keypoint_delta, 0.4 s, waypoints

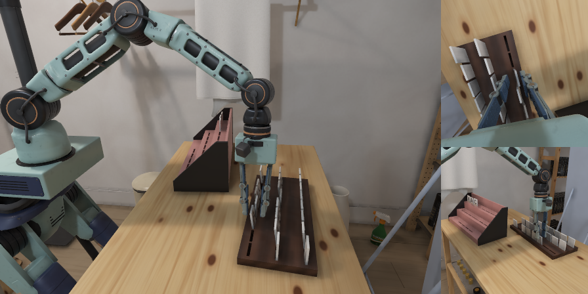R 74 409 589, -3 99 -14, -97 0 22, 31. Base. Camera 482, -1 38 92, 100 3 0

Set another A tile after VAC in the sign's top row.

R499508500472500507532500493
